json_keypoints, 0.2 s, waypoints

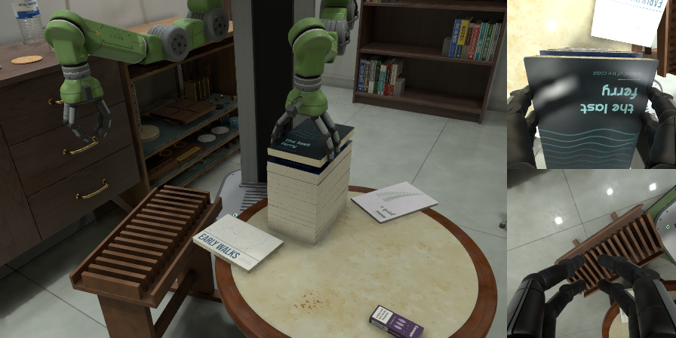R 478 -410 725, 0 0 -100, -75 67 0, 15, tips 18 -16 146, 18 16 146, -18 15 147, -18 -15 147. L 460 132 702, -5 -2 -100, -41 -91 4, 126, tips 19 76 145, 18 -75 145, -18 -75 145, -18 75 145. Base. Camera 1378 157 1150, -86 -15 -49, -15 99 -4
{"right": {"points": [477.8, -410.2, 845.3, 490.8, -421.5, 725.2, 464.7, -398.2, 725.3], "thumb": [18.4, -15.5, 146.4], "index": [18.4, 15.5, 146.4], "middle": [-18.4, 15.4, 146.7], "ring": [-18.4, -15.4, 146.7]}, "left": {"points": [465.0, 134.0, 821.5, 429.6, 65.3, 704.2, 489.5, 198.4, 699.1], "thumb": [18.9, 75.6, 145.1], "index": [18.4, -74.9, 145.2], "middle": [-18.4, -75.1, 145.0], "ring": [-18.4, 75.2, 145.1]}, "base": [0.0, 0.0, 0.000]}

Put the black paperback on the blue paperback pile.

{"right": {"points": [477.1, -410.0, 845.2, 490.8, -421.8, 725.3, 464.3, -398.2, 725.2], "thumb": [18.4, -15.7, 146.4], "index": [18.4, 15.9, 146.9], "middle": [-18.4, 15.1, 146.8], "ring": [-18.4, -15.9, 146.7]}, "left": {"points": [468.4, 131.4, 812.3, 433.8, 65.0, 695.2, 490.8, 192.9, 689.7], "thumb": [18.9, 46.7, 151.0], "index": [18.4, -34.4, 152.4], "middle": [-18.4, -40.0, 152.0], "ring": [-18.4, 33.5, 151.9]}, "base": [0.3, 0.6, -0.001]}
